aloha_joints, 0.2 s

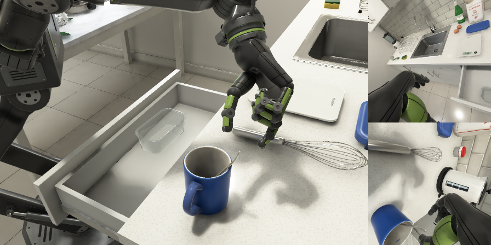R joints -33 134 10 70 92 -75 5, 439 -633 1053, -57 -53 -63, 82 -41 -40, 29, tips 15 16 124, 15 77 125, 6 44 75, -10 40 66, -22 40 60. L joints 140 5 -80 84 103 -102 82, 353 -72 1234, 0 0 -100, -100 0 0, 96, tips 15 12 123, 21 -106 124, 4 -106 125, -13 -107 122, -28 -104 102. Torso joints 337. Camera 256 -973 1354, 19 78 -59, 96 -26 -4
[2.452, 0.084, -1.399, 1.472, 1.789, -1.780, 1.431, 1.00, 0.015, 0.012, 0.123, 0.021, -0.106, 0.124, 0.004, -0.106, 0.125, -0.013, -0.107, 0.122, -0.028, -0.104, 0.102, -0.572, 2.346, 0.177, 1.218, 1.614, -1.301, 0.083, 0.30, 0.015, 0.016, 0.124, 0.015, 0.077, 0.125, 0.006, 0.044, 0.075, -0.010, 0.040, 0.066, -0.022, 0.040, 0.060, 0.337]

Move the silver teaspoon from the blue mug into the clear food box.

[2.451, 0.083, -1.399, 1.470, 1.789, -1.780, 1.430, 1.00, 0.015, 0.012, 0.123, 0.021, -0.106, 0.124, 0.004, -0.106, 0.125, -0.013, -0.107, 0.122, -0.028, -0.104, 0.102, -0.559, 2.333, 0.169, 1.233, 1.603, -1.293, 0.080, 0.18, 0.015, 0.029, 0.124, 0.015, 0.065, 0.125, 0.006, 0.043, 0.075, -0.010, 0.039, 0.066, -0.021, 0.040, 0.059, 0.337]
